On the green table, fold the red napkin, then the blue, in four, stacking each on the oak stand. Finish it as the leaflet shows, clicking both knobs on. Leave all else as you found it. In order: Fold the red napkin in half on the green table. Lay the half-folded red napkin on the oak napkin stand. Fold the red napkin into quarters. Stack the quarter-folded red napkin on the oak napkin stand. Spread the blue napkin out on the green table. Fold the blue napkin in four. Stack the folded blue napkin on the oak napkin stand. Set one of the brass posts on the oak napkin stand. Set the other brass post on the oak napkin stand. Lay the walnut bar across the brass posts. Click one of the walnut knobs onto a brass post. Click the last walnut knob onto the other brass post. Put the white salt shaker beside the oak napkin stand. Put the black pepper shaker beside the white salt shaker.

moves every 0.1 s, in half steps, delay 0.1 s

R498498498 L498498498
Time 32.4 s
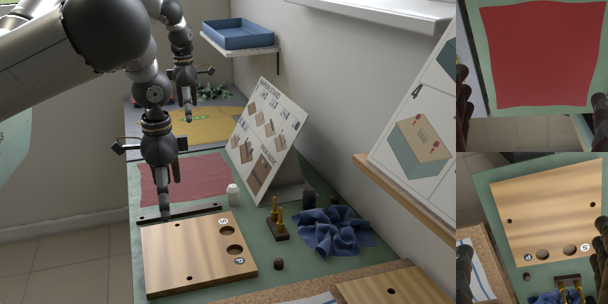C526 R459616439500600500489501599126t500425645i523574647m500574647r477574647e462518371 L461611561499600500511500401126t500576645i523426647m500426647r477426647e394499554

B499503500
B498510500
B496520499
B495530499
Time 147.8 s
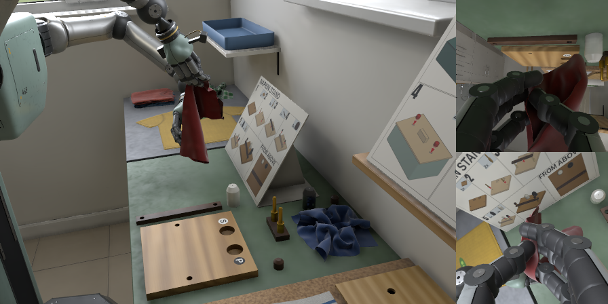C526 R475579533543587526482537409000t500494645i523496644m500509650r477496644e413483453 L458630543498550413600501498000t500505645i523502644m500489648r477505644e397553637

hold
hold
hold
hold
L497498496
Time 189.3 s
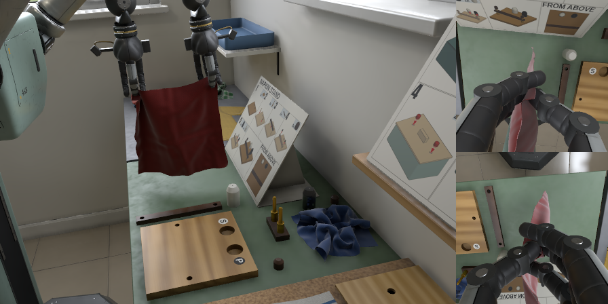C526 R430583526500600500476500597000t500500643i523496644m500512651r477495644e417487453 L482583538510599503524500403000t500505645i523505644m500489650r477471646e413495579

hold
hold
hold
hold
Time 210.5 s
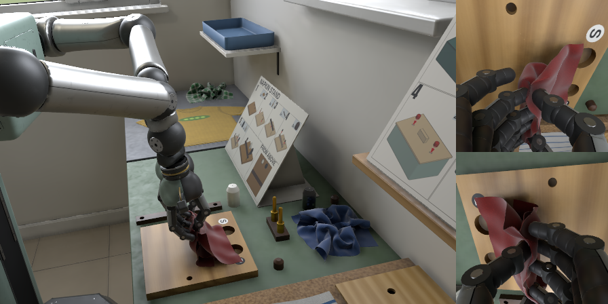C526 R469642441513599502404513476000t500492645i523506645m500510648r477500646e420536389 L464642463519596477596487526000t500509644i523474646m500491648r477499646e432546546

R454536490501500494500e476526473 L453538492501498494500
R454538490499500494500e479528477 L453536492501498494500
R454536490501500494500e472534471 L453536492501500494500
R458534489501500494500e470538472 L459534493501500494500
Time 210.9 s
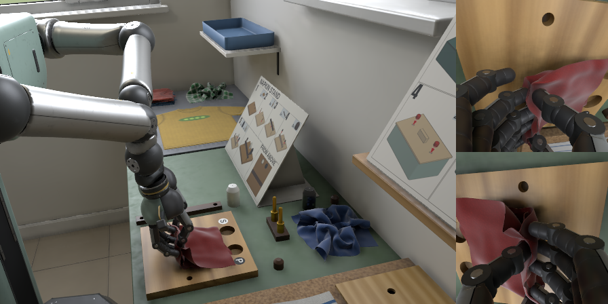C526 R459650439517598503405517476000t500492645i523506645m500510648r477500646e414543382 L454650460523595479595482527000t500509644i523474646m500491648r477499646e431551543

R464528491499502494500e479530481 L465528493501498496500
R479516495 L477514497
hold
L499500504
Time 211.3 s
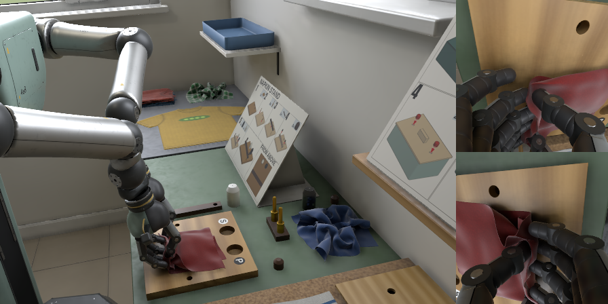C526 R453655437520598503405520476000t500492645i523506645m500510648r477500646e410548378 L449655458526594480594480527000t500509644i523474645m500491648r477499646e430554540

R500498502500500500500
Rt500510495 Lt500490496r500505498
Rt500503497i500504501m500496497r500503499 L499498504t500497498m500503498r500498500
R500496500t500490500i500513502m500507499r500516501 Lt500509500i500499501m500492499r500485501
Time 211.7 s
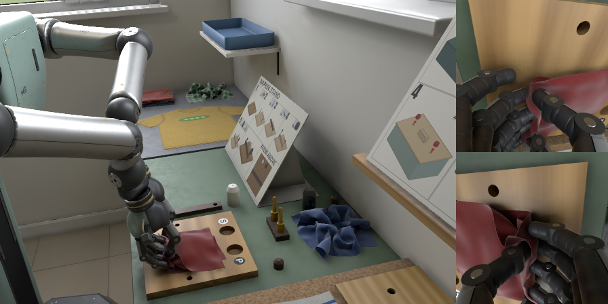C526 R453655437520598503405520476000t500492645i523506645m500510648r477500646e409549378 L449655459526594480594480527000t500509645i523475645m500491648r477499646e430555540

R500496502t500481500i500519502m500515499r500523501 Lt500518500m500484499r500477500
Rt500480501i500516501m500516500r500522501 L498496502t500519501m500483500r500479500
R498496502t500486500m500511500 Lt500513501m500489500
R498494502t500493500 L498494500t500506500i500499501r500494500
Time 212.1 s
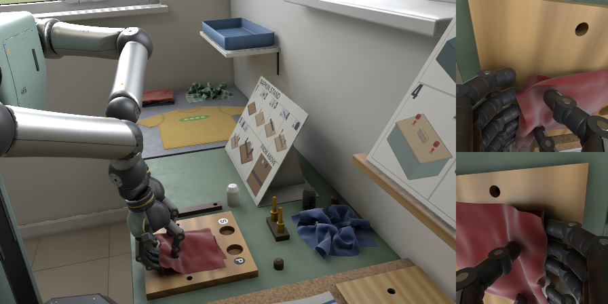C526 R453655437520598503405520476029t500477645i523523647m500524647r477522647e409548378 L449655459526594480594480527030t500524645i523474646m500477647r477478647e430554540

R498484502m500501500 L498484500i500500501
R498470502t500499500 L498470502
R498450500 L498452502
R498436502 L498436502
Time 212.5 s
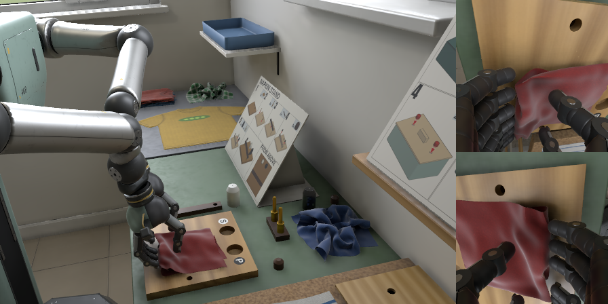C526 R453651437520598503405520476036t500472645i523526647m500526647r477526647e409547377 L449651459526594480594480527035t500527645i523474647m500474647r477474647e431553541

R496434503 L496434503
R496444503 L498444500
R498466500 L498466500
hold
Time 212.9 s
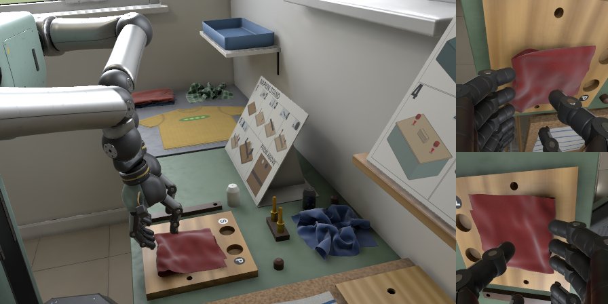C526 R453638437521598503405521476036t500472645i523526647m500526647r477526647e406543375 L449638459526594480594480527036t500528645i523474647m500474647r477474647e431545542

hold
hold
L498498502
R497498504 L499498504
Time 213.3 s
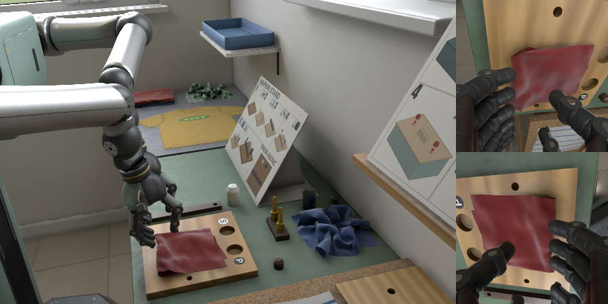C526 R453638437520598503405520476036t500472645i523526647m500526647r477526647e406542375 L449638459526594480594480527036t500528645i523474647m500474647r477474647e431545542

R497498506 L497498506
hold
L498498502
hold
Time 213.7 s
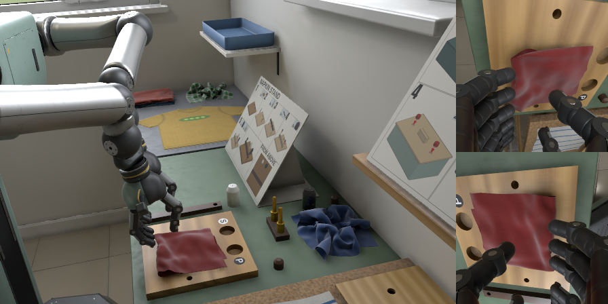C526 R453638438520598503405520476036t500472645i523526647m500526647r477526647e406542376 L449638459526594480594480527036t500528645i523474647m500474647r477474647e431545543

hold
B502499500
B508494499
B518486496
B529478494
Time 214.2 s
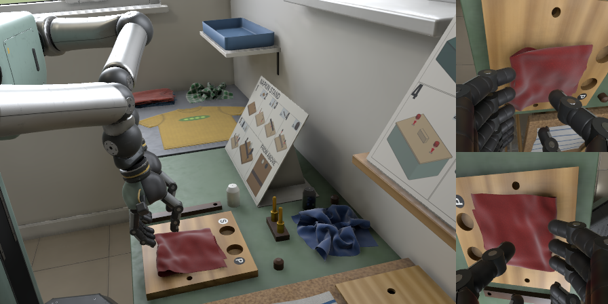C526 R454637437521598503405521476036t500472645i523526647m500526647r477526647e407542375 L450637459526594480594480527036t500528645i523474647m500474647r477474647e433545542

B538471493
B544466492
B547464491
B549463491
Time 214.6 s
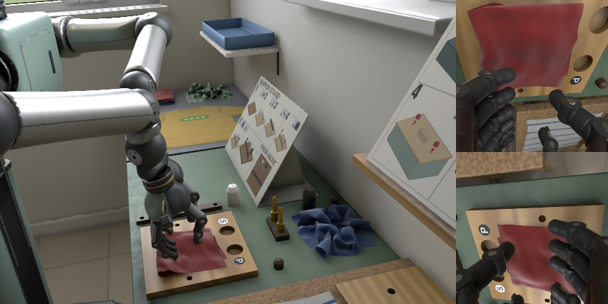C526 R470638424520598502404520479036t500472645i523526647m500526647r477526647e421542363 L466638445525594479595480525036t500528645i523474647m500474647r477474647e450545529

B548464491
B544466492
B538471493
B529478495
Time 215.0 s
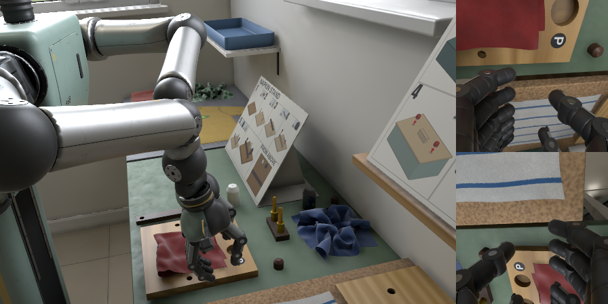C526 R489638406520598502404520481036t500472645i523526647m500526647r477526647e439542347 L486638428525594479595480523036t500528645i523474647m500474647r477474647e472545512

B520485496
B509493498
hold
hold
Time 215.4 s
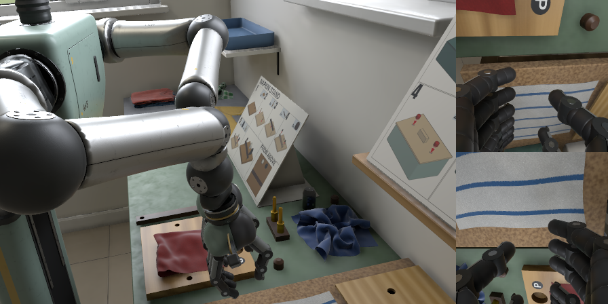C526 R498638398520598502404520482036t500472645i523526647m500526647r477526647e447542339 L495638420524595478596480521036t500528645i523474647m500474647r477474647e482544505

hold
hold
hold
hold
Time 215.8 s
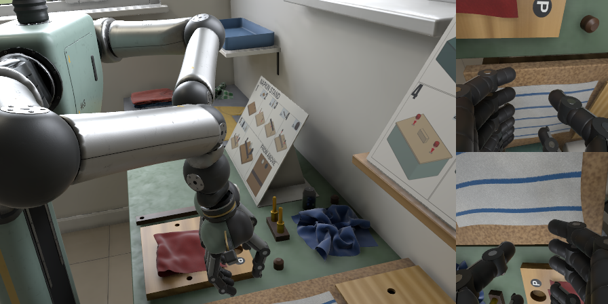C526 R497638399521598502404521482036t500472645i523526647m500526647r477526647e447542339 L494638420525594478596480521036t500528645i523474647m500474647r477474647e482545505

hold
hold
hold
R514498514500500502500t500501500i500499500m500498500r500498500 L513492522500500502500t500499500i500502500m500502500r500501500
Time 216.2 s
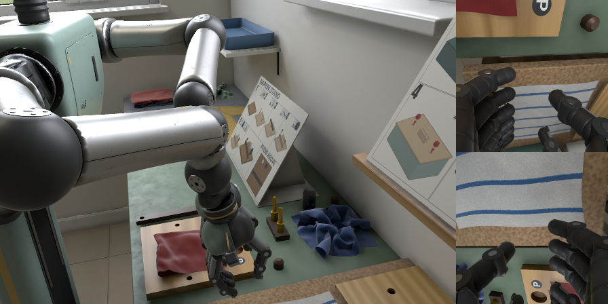C526 R497638398520598502404520482036t500472645i523526647m500526647r477526647e447542339 L494638420525594478596480521036t500528645i523474647m500474647r477474647e482545505

R532498526499498506500t500502500 L532486544501500506500t500498500
R550498540497496510500t500506499i500497500m500496499r500497499 L549480568501500510500t500495499i500504499m500503499r500503499
R563498550498496512500t500501500i500499500m500499500r500499500 L560476585504500514500t500499500i500501500m500501500r500501500
R568498558498496514500i500499500 L567472594504502516500r500501500
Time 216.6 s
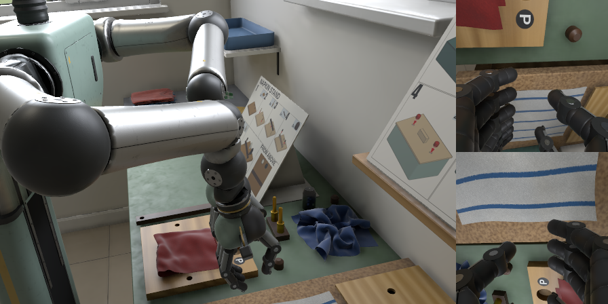C526 R504638403516599501403516481032t500474645i523525647m500524647r477524647e455541345 L501635428521596479596483521032t500526645i523476647m500476647r477475647e484543513

R570496557498496514500m500501500 L571468596502502516500i500499500
R572496559500496514500e575494593 L574468599504500516500
R575498561500496512500e570492602 L573474597506500513500
R579502566499496508500e565502609 L572482589508504511500
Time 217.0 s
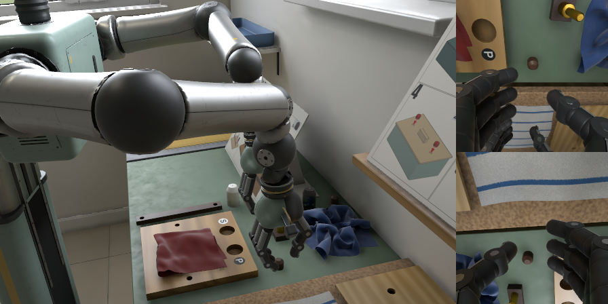C526 R520638415505600501403505478032t500474645i523524647m500524647r477524647e472539363 L516629449509598482598494520031t500526645i523476647m500476647r477476647e486539529

R584504574499498504500 L571492581511510509500
R587506581 L570502573517512506500
R587508581 L569510566518514502500
R580518574 L563532564516512502500
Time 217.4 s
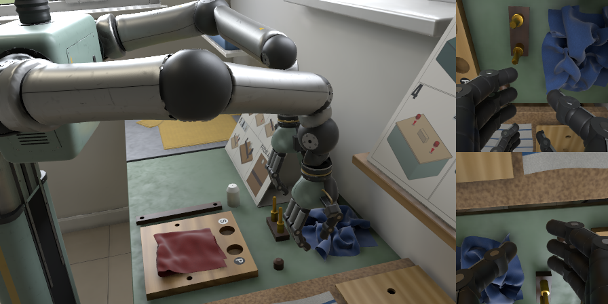C526 R539639430499600500403499476032t500474645i523524647m500524647r477524647e485541388 L532628467501599490599500514032t500526645i523476647m500476647r477476647e485536530

R569530566 L552556560514510500500
R541536539 L528576543510506499500
R514536514 L507580525
R500530498 L496568513
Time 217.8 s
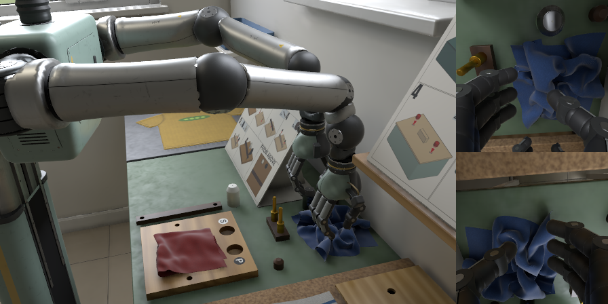C526 R554645444499600500403499476032t500474645i523524647m500524647r477524647e490549414 L544639479499600499600501506032t500526645i523476647m500476647r477476647e485543520

R496522497 L493548507
L492524503
L496506503
hold
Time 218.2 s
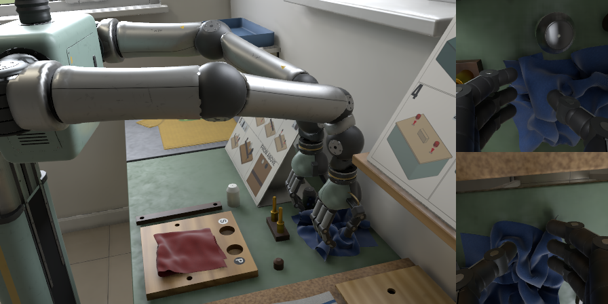C526 R554651444500600500403500476032t500474645i523524647m500524647r477524647e490552416 L544650481500600500600500506032t500526645i523476647m500476647r477476647e486550520

hold
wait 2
R496498499 L494498501
R494498497
hold
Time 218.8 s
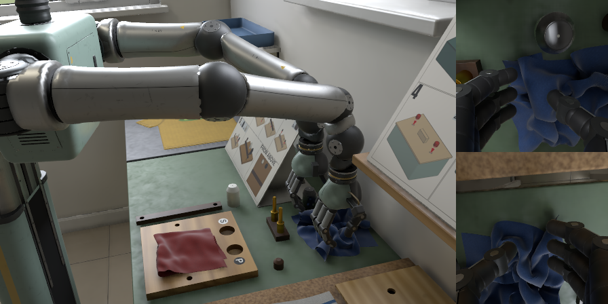C526 R554650444500600500403500476032t500474645i523524647m500524647r477524647e490552416 L544650481500600500600500506032t500526645i523476647m500476647r477476647e486550521

R496498499 L496498501
hold
hold
R492508501 L496508501500498500500
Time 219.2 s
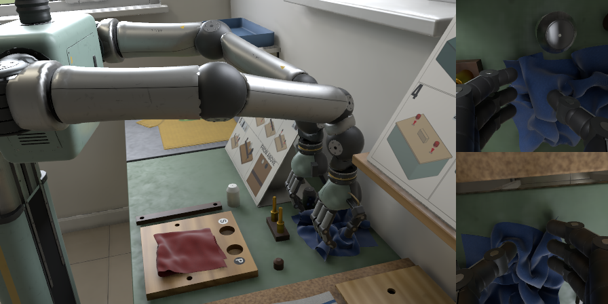C526 R554650443500600500403500476032t500474645i523524647m500524647r477524647e490552415 L544650481500600500600500507032t500526645i523476647m500476647r477476647e486550521

R490524503 L494524501500494500500
R488538504 L490538501500490500500
R487544506 L490544501500488500500
R487542506500500500500 L492542501500488500500
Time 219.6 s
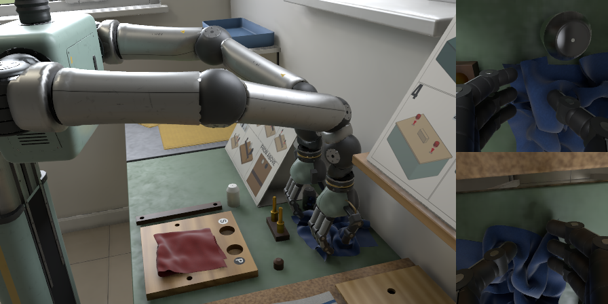C526 R553657444500600500403500476032t500474645i523524647m500524647r477524647e490555416 L543657481500600500599500512032t500526645i523476647m500476647r477476647e485553520

R486536504 L492534501500490500500
R490526501 L492526501498492500500
R494516501 L494514501
R494512501
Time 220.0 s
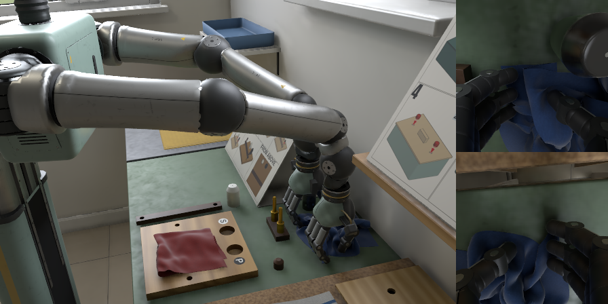C526 R551662445500600500403500476031t500474645i523524646m500523646r477523646e489559417 L542663481500600499598500519031t500526645i523477646m500477646r477476647e485559518

R496510503r500502501 Lm500499500
R498508502500500500500m500502501
Rm500503501r500503501
Ri500502501m500503502r500504502 Lt500500501i500499501m500498501
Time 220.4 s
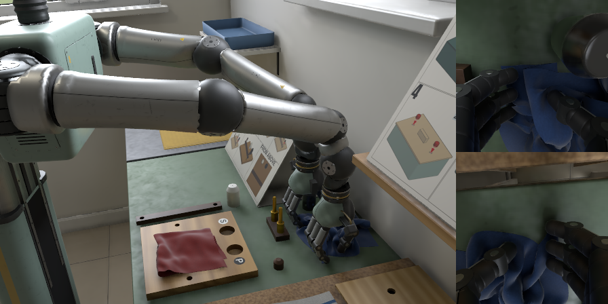C526 R551662445499600500403499476031t500474645i523523646m500523646r477522646e489560418 L542663481500600499598500519031t500526644i523477646m500477646r477476646e485559518

hold
Rm500503502r500504502
Rt500503500i500498500m500499501r500500501 Lt500498500i500502500m500502500r500502500
Rt500505500i500495500m500496500r500496501 L494510501t500495500i500504500m500505500r500505500
Ri500495500m500495500
Rt500505500i500495500r500496500 L494508503i500504500m500504500r500505500
R498508500t500505500i500495500m500496500r500496500 Lt500496500i500504500m500504500r500505500
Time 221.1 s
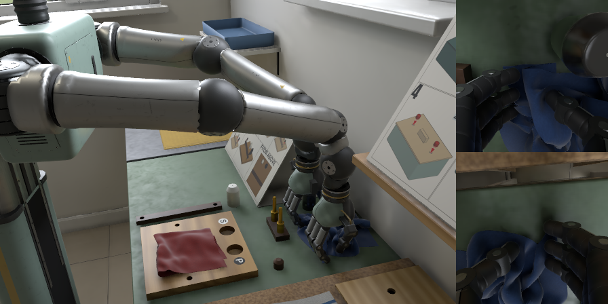C526 R551662445499600500403499476025t500478645i523520647m500520646r477520646e489560418 L542663481500600500598500519026t500523645i523479646m500480646r477479646e485559518

Rt500505500i500495500m500496501r500496501 Lt500496500m500504500r500505500
R498506500t500505500i500495500 Lt500496500i500504500m500504500r500505500
Rt500505500i500495500m500496501r500497501 Lt500496500m500504500r500505500
Rt500505500i500495500m500496500r500496500 Lt500496500i500503500m500504500r500505500
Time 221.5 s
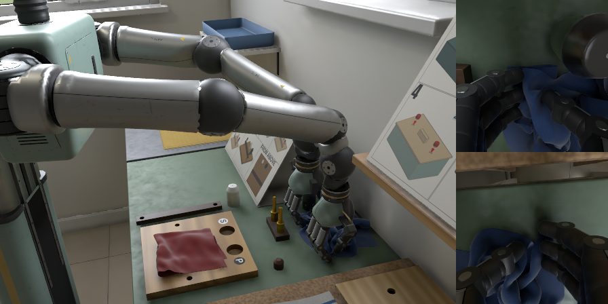C526 R551662445499600500403499476015t500483645i523515647m500516646r477516646e489560417 L542663481500600499598500519018t500520644i523483646m500484646r477485646e485559519

Rt500505500i500495500m500495500r500496500 Li500503500m500504500r500505500
Rt500505500i500495500m500496500r500496500 Lt500497500i500503500m500504500r500505500
Rt500505500i500495500m500496501r500497501 Lt500497501i500503501m500504501r500505500
Rt500505500i500495500m500496501r500497501 Lt500497501i500503501m500504500r500505500
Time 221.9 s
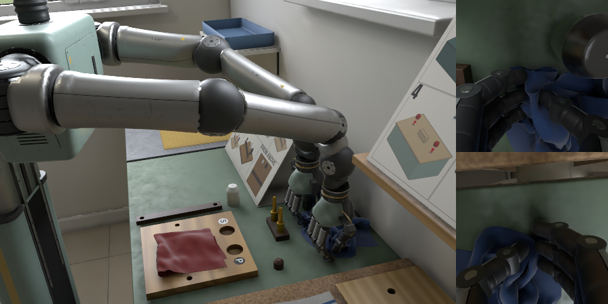C526 R551662445499600500403499476005t500488645i523509647m500511646r477511646e489560417 L542663481500600499598500519011t500517644i523487646m500488646r477490647e485559519

Rt500505500i500495500m500496501r500497501 Lt500496500i500504500m500505500r500505500
Rt500505500i500495500m500495500r500496501 L496508503t500499500i500505500m500506500r500505500
Rt500506500i500495500m500501500r500496501 Lt500501500i500505500r500506500
Rt500502499r500495500 Lt500501500i500504500m500506500
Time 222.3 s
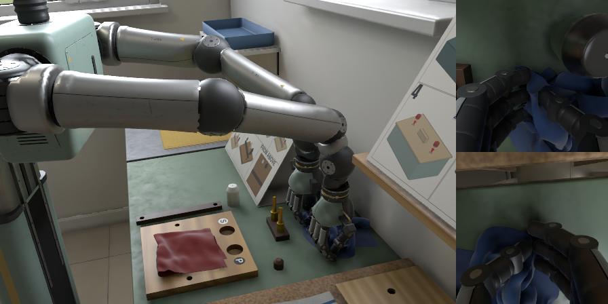C526 R551662445499600500403500476000t500491646i523504647m500508647r477507647e489560417 L542662481500600499598500519006t500515645i523491646m500491647r477495647e485559519

R498508498r500494500 Li500505500m500506500
Rt500505498i500499499m500497499r500499499 Li500505500m500503499
R498506498t500509496i500497498m500495498r500498498 L496506503i500505500m500500499
Rt500513495i500495498m500493498r500497498 Lt500498499i500500499m500503499r500502499
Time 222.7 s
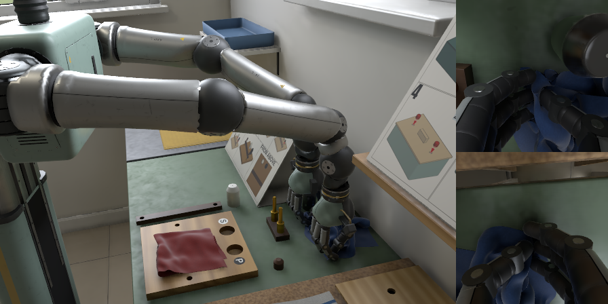C526 R551662445500600500403500476000t500492646i523500647m500509647r477502646e489560417 L542662481500600499598500519003t500517645i523496647m500495647r477499647e485559518

Rt500513494i500496498 Lt500494498i500501498m500505498r500504498
Lt500490496i500503498m500508497r500506497
Lt500489496
hold
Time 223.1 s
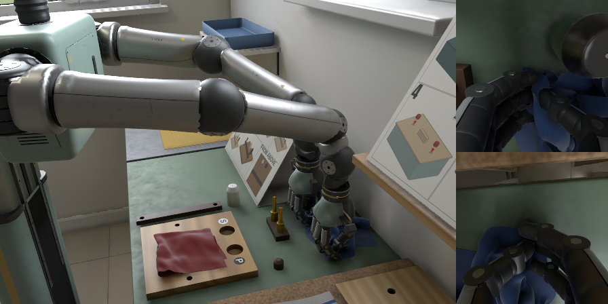C526 R551662445500600500403500476000t500494645i523496644m500510647r477501645e489560417 L542662481500600499598500519002t500515644i523498645m500495647r477501646e485559519

Lt500491497
R496498497 L496496501
R497484494 L496482499
R499466492 L497466494r500502499
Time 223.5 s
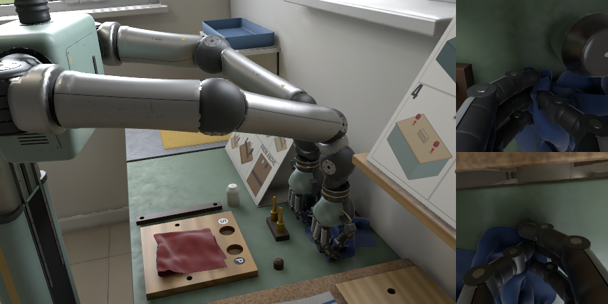C526 R551662445500600500403500476000t500494645i523496644m500511647r477500645e489559417 L542662481500600499598500519001t500513644i523499645m500495647r477503645e485559519

R497450492 L497450492
R495444493 L497446492
R497446490 L497448494
R497462494m500491496 L497462496
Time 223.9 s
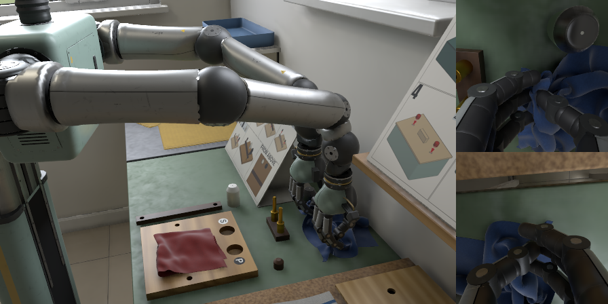C526 R552652443500600500403500476000t500500643i523496644m500511648r477500644e490553412 L543652479500600499598500519000t500513644i523500645m500495647r477504644e486553520

R498484498m500490496 L498482500502500500500
Rt500499501i500506502m500493498r500503502
Rr500503502
R496498501t500498501i500506502m500494498r500503501
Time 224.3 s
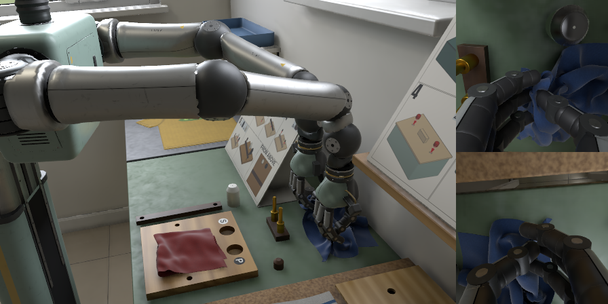C526 R552649442500600500403500476000t500499643i523498645m500512648r477501645e490550411 L543648479500600500598500519000t500513644i523500645m500495647r477504644e485550519

Rt500497501i500504501m500495498r500503501
hold
Rt500499500r500501500 L494500503
hold
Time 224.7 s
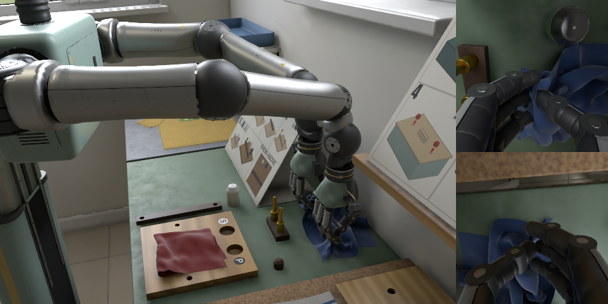C526 R552648442500600500403500476000t500496644i523503646m500511648r477504647e490550411 L543648479500600500598500519000t500513644i523500645m500495647r477504644e485550519

Rt500501500
Ri500499500m500495498r500499500
Rt500501500
hold
Ri500501500m500496498r500501500
Rt500500499i500501500r500501500
Rt500500499
Rt500501500i500500499r500499500
Rt500502500i500499500m500495499
Rt500501500i500500499m500496499r500500499
R494494499t500493501i500508501m500503499r500508501
R492492499t500481501i500519501m500512499r500519501
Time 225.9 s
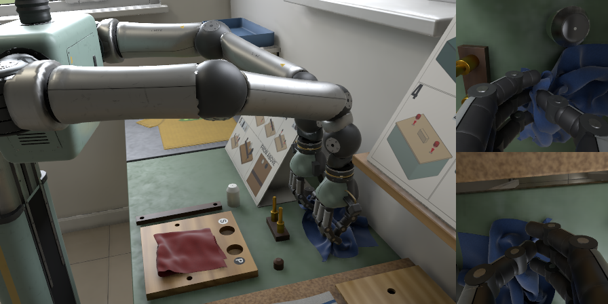C526 R552648442500600500403500476000t500496644i523503646m500510648r477503646e490550411 L543649479500600500598500519000t500513644i523500645m500495647r477504644e486550520

R492490499t500478501i500518501m500511499r500518501
R492492499t500480500i500518500m500515499r500518500
R492492499
R492492499
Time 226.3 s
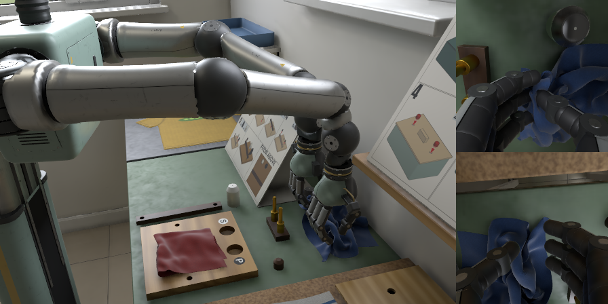C526 R551647442500600500403500476031t500475645i523523647m500523647r477524647e490549409 L542649479500600500598500519000t500513644i523500645m500495647r477504644e486550520

R492492499m500503500
hold
hold
hold
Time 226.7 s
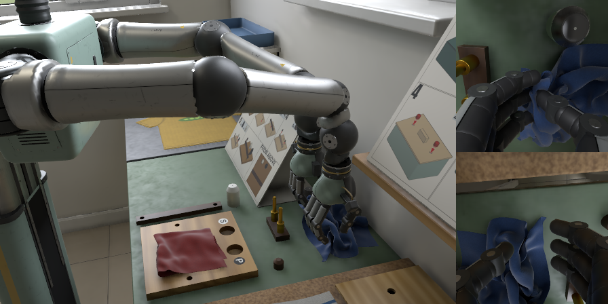C526 R550646442500600500403500476040t500471645i523528647m500528646r477528647e489548408 L542649479500600500598500519000t500513644i523500645m500495647r477504644e486550520

R496498501
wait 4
Re499516508
hold
R497502506t500503500i500497500m500497500r500496500e500524516
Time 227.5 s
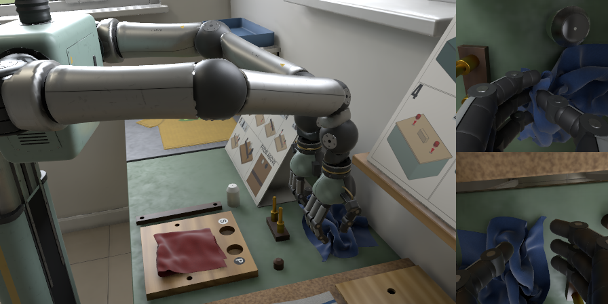C526 R550646442500600500403500476040t500470645i523528647m500528646r477528647e489549407 L542649479500600500598500519000t500513644i523500645m500495647r477504644e486550520

R501508522498498502500t500501500i500499500m500500501r500499500e498532549
R500520532499496506500t500505499i500498499m500498500r500497499
R502528534497494506500t500502500i500498500m500498500r500497500
R501532524i500499500m500499500r500499500
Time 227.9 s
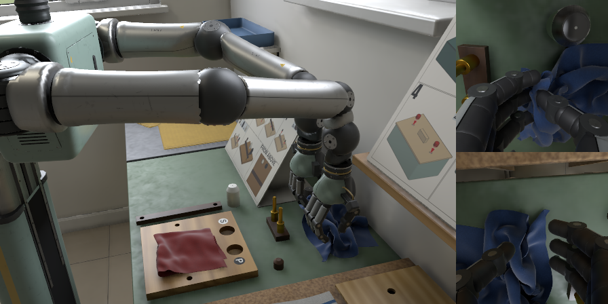C526 R551649447497600499403496474036t500473645i523526646m500527647r477526646e490554415 L542649479500600500598500519000t500513644i523500645m500495647r477504644e486550519

R498532512t500505499i500497500m500497499r500497500
R496524501t500501500i500498500m500498500r500499500
R494512499t500503500i500499500r500498500
Rt500499500r500501500
